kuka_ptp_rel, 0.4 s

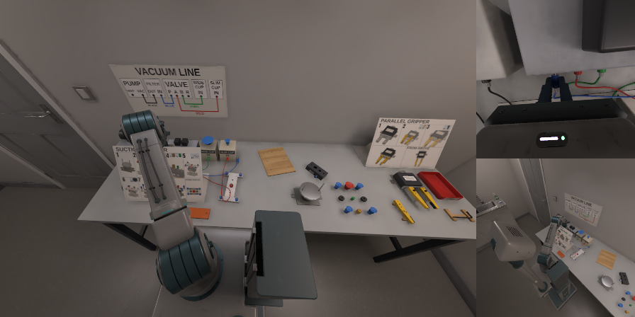R joints 60 60 2 75 -7 42 36, 381 -554 49, -1 -9 -100, -100 0 1, 14. Torso joints 600. Base. Head -87 48. Camera -72 71 790, 3 -66 -75, -100 -5 0

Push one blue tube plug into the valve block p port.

PTP_REL {A1 0.00, A2 0.02, A3 -0.12, A4 0.12, A5 -0.17, A6 -0.80, A7 -0.10}
GRIP(0.1)
